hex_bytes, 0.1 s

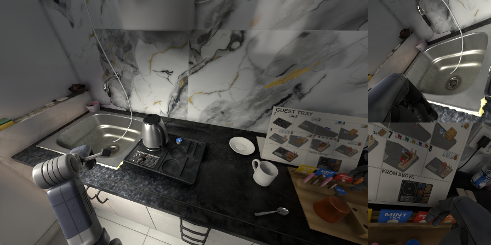R 693 515 275, -11 99 11, 73 0 68, 60, tips 15 10 124, 24 84 125, 6 85 125, -10 40 66, -22 39 60. L -383 466 335, -12 97 22, 48 25 -84, 0, tips 21 -44 80, 17 -48 125, 6 -44 74, -10 -40 66, -22 -39 60. Base. Camera 1473, 0 60 80, 100 0 0

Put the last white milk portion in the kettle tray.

7E28018A4800800800609800800800800800800800800800800800800800800800800800800800800800FFF800800800800800800800800800800800800800800800800800800
